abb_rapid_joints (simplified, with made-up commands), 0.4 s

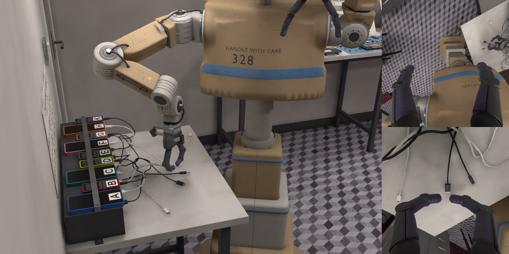R joints 77 47 -116 129 -64 -29 8, 224 -279 69, 1 4 -100, -93 36 1, 14, tips 0 -15 130, 0 15 130. L joints 169 6 -117 94 -75 77 -102, 255 124 559, 0 0 -100, 0 -100 0, 126, tips 0 75 146, 0 -74 147. Torso joints 617. Base. Camera 1510 -17 870, -89 -14 -44, -15 99 -2
T_ROB_R: MoveAbsJ [77.1,47.4,-115.9,129.4,-64.1,-28.9,7.7], v10, fine, tool0;
T_ROB_R: g_MoveTo 14.1;
T_ROB_R: Set_thumb [0.0,-15.5,129.9];
T_ROB_R: Set_index [0.0,15.3,130.4];
T_ROB_L: MoveAbsJ [169.3,6.4,-117.0,94.1,-74.6,76.9,-101.7], v10, fine, tool0;
T_ROB_L: g_MoveTo 126.1;
T_ROB_L: Set_thumb [0.0,74.6,146.0];
T_ROB_L: Set_index [0.0,-74.0,146.6];
Set_torso [617.1];
Set_base [0.0,0.0,0.0];

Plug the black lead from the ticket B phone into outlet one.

T_ROB_R: MoveAbsJ [74.7,46.6,-116.6,128.5,-62.4,-31.6,1.8], v40, fine, tool0;
T_ROB_R: g_MoveTo 13.9;
T_ROB_R: Set_thumb [0.0,-15.9,129.7];
T_ROB_R: Set_index [0.0,15.8,130.7];
Set_base [0.1,-0.2,0.0];
